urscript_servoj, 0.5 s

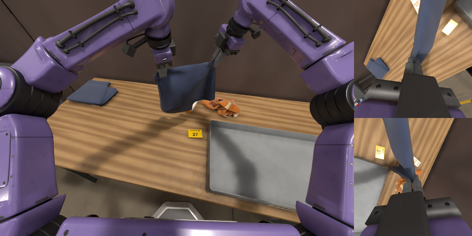R joints 121 24 82 54 -30 -109 -48, 640 -145 362, 26 25 -93, 85 39 35, 7. L joints 121 21 92 78 -39 -125 32, 554 70 358, 35 4 -94, -87 -35 -34, 4. Torso joints 672. Base. Camera 129 3 585, 66 2 -75, 3 -100 0
servoj([2.1165, 0.4245, 1.4392, 0.9508, -0.5243, -1.9045, -0.8409]) # right
rq_move(236) # right
servoj([2.1162, 0.3684, 1.6125, 1.3586, -0.6819, -2.1803, 0.5517]) # left
rq_move(244) # left
set_torso([0.672])
set_base([0.000, 0.000, 0.0000])

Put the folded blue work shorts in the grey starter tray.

servoj([2.1202, 0.4320, 1.4386, 0.9593, -0.5239, -1.9058, -0.8397]) # right
rq_move(244) # right
servoj([2.1189, 0.3645, 1.6115, 1.3553, -0.6799, -2.1821, 0.5530]) # left
rq_move(240) # left
set_base([0.000, 0.000, -0.1770])
